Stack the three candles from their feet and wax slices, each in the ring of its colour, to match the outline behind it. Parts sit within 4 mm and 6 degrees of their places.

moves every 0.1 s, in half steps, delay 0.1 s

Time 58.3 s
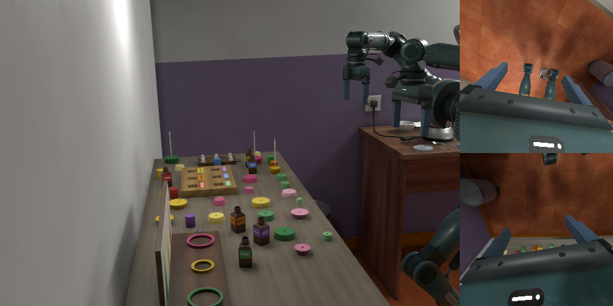C516 R608579679500600501531501405110e657533735 L620581572500600500469500595110e683540533

hold
R500496500 L500496500
R500486500e500484500 L500486500e500486500
R500470500e500468500 L500470500e500468500
R500456500e500458500 L500456500e500458500
R500448500e500456497 L500448500e500456503
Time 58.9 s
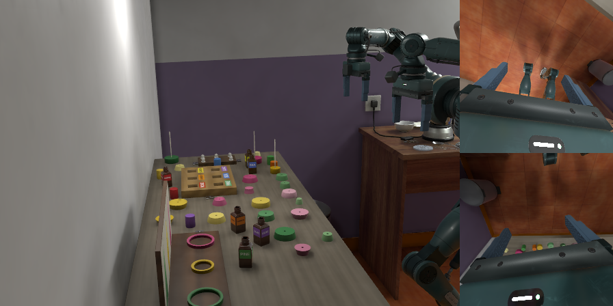C516 R608575679500600501531501405110e657530735 L620576572500600500469500595110e683536533

R500452500e500456497 L500452500e500456503
R500456500e500458500 L500456500e500458500
R500458500e500458500 L500458500e500458500
R500460500e500458500 L500460500e500458500
R500460500e500458500 L500460500e500458500
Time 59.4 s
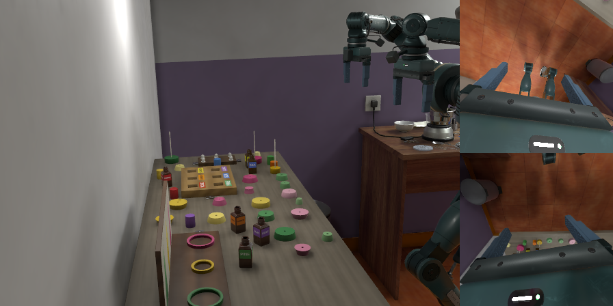C516 R608562679500600501531501405110e657518734 L620564572500600500469500595110e683525533

R500458500e500458500 L500458500e500458500
R500460500e500460500 L500460500e500460500
R500460500e500460500 L500460500e500460500
R500466500e498462501 L500466500e500462497
R500478500e498468504 L500478500e499468496
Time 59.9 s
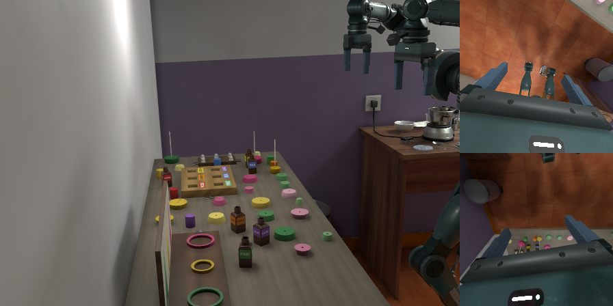C516 R608551679500600501531501405110e657507734 L620553572500600500469500595110e683514534

hold
hold
hold
hold
hold
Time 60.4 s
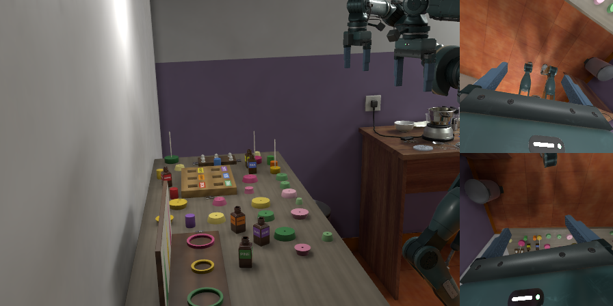C516 R608550679500600501531501405110e657503735 L620551572500600500469500595110e683510533

B501500501
B507499503
B517498507
B527497512
B536496516
B545496520
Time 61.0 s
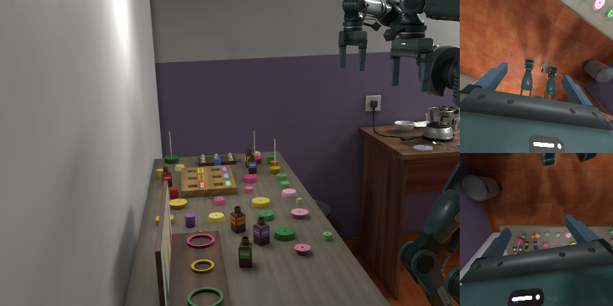C516 R601549676499600500533501406110e649503732 L615551569500600500467500594110e679510531

B552495523
B558495526
B563494528
B567494529
B568494530
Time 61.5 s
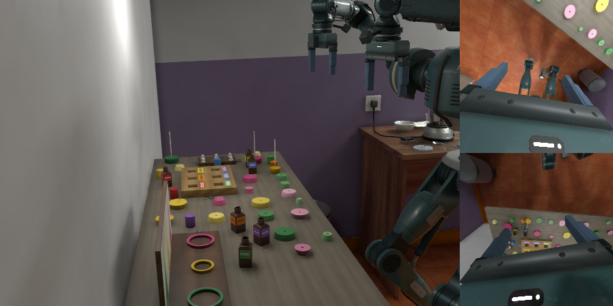C516 R570549658500600500542501409110e613503719 L594551553500600500459500591110e660510521

B570494531
B568494530
B566494529
B561494528
B557495526
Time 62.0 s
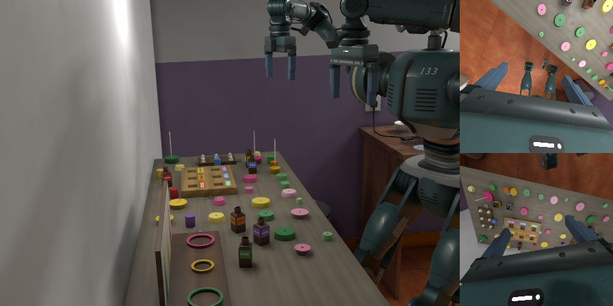C516 R533550632500600501551501414110e569503697 L568551530500600500449500586110e638510505

B551495523
B543496519
B534497515
B524498511
B515498507
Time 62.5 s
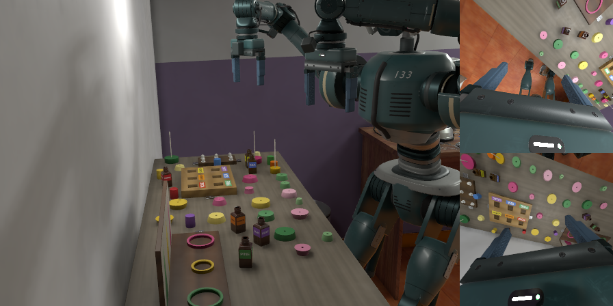C516 R509550611500600501558501419110e540503678 L552551512500600500442500582110e624510493

hold
hold
hold
hold
hold
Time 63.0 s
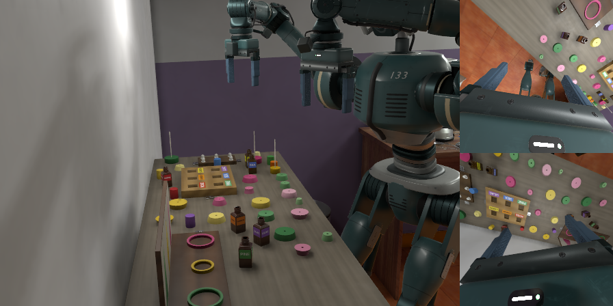C516 R506549608500600500559501419110e536503675 L551551510500600500441500581110e622510491

hold
hold
hold
R502500499
R505502496498502497500
R509502493494506495500
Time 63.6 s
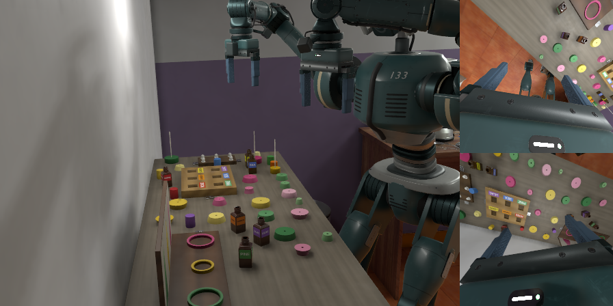C516 R506550607500600500559500419110e536503675 L550551509500600500441500581110e622510491

R513504487491510492500e506498505
R518504484489512489500e511494504
R523502480485514487500e511496507
R524502476481518482500e509498511
R528500471478522479500e510498510
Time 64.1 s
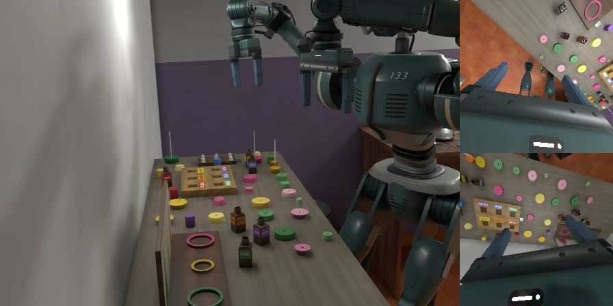C516 R511550603509599489550486414110e537502676 L550551509500600500441500581110e622510491

R530496467476528476500e511498511
R530492464475532471500e513498513
R529486460473536468500e514498515
R525478458472540466500e517498515
R521470456471546462500e518500517
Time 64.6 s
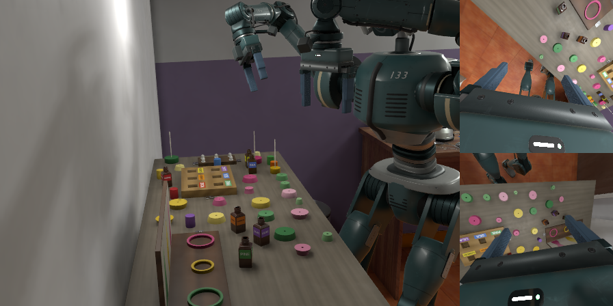C516 R519549593526588461516457411110e540502679 L550551509500600500441500581110e622510491

R513462455469550456500e519500518
R501456456468554452500e519500518
R487450460468560446500e520502520
R472444466468564442500e522502521
R456442476467566437500e523504523
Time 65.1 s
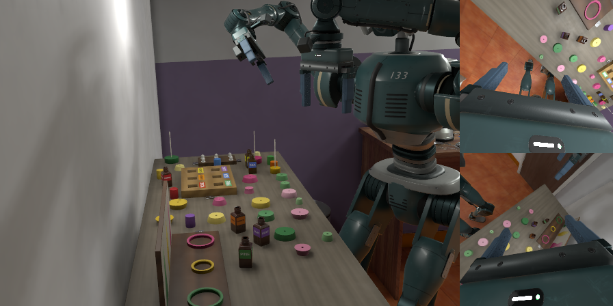C516 R519537582530558424452441436110e545501684 L550551509500600500441500581110e622510491

R439442486466570433500e523504523
R422448500465572426500e524506524
R408456518464574421500e524506524
R395470538464576417500e527508525
R392486556465576416500e527510525
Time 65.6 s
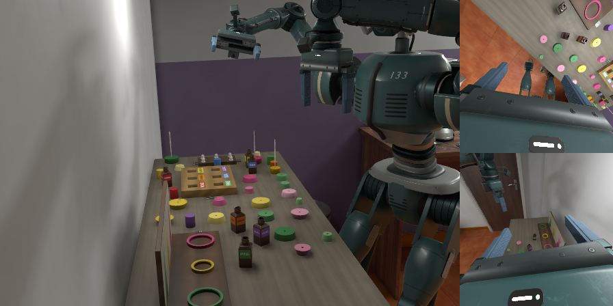C516 R500524582495520402401485502110e552503690 L550551509500600500441500581110e622510491

R391508574463576413500e527512525
R394530592460576409500e525514526
R404556607461576404500e527514525
R422582621460578402500e528516526
R444608634460580399500e530520530
